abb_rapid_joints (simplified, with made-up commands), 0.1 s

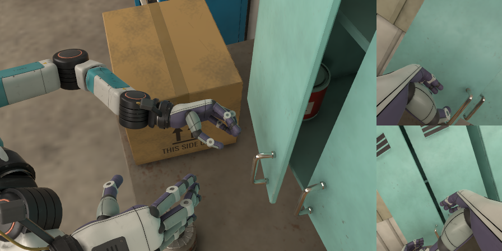R joints 127 119 -39 132 -75 88 -92, 172 -415 756, 81 44 -39, 55 -81 22, 93, tips 15 -10 122, 21 103 119, 4 105 123, -13 105 119, -28 101 98. L joints 74 -2 -76 101 10 -48 137, 423 -351 548, -5 -97 -22, -99 9 -14, 38, tips 15 -22 122, 21 -74 123, 4 -74 123, -12 -75 120, -27 -76 107. Torso joints 649. Camera 32 -644 1231, 42 44 -80, 69 -72 -4
T_ROB_R: MoveAbsJ [126.6,119.1,-39.4,131.6,-75.2,88.2,-92.2], v10, fine, tool0;
T_ROB_R: g_MoveTo 93.1;
T_ROB_R: Set_thumb [14.8,-9.7,122.0];
T_ROB_R: Set_index [21.3,103.4,119.1];
T_ROB_R: Set_middle [3.9,105.1,122.9];
T_ROB_R: Set_ring [-12.6,105.4,119.5];
T_ROB_R: Set_little [-28.4,101.5,98.4];
T_ROB_L: MoveAbsJ [73.7,-1.9,-76.2,101.3,9.9,-47.6,137.2], v10, fine, tool0;
T_ROB_L: g_MoveTo 37.5;
T_ROB_L: Set_thumb [15.3,-21.6,122.2];
T_ROB_L: Set_index [21.2,-73.7,123.4];
T_ROB_L: Set_middle [4.1,-74.4,122.8];
T_ROB_L: Set_ring [-12.4,-74.8,119.7];
T_ROB_L: Set_little [-27.2,-75.8,107.5];
Set_torso [648.7];

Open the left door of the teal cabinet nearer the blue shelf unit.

T_ROB_R: MoveAbsJ [126.5,118.8,-39.1,131.3,-75.2,88.4,-92.2], v20, fine, tool0;
T_ROB_L: MoveAbsJ [86.3,-4.2,-82.7,94.0,26.1,-41.7,136.9], v600, fine, tool0;
T_ROB_L: g_MoveTo 38.0;
T_ROB_L: Set_thumb [15.4,-21.3,122.3];
T_ROB_L: Set_index [21.2,-74.2,123.7];
T_ROB_L: Set_middle [4.1,-74.6,122.9];
T_ROB_L: Set_ring [-12.5,-74.7,119.7];
T_ROB_L: Set_little [-27.5,-75.5,107.1];
Set_torso [647.4];
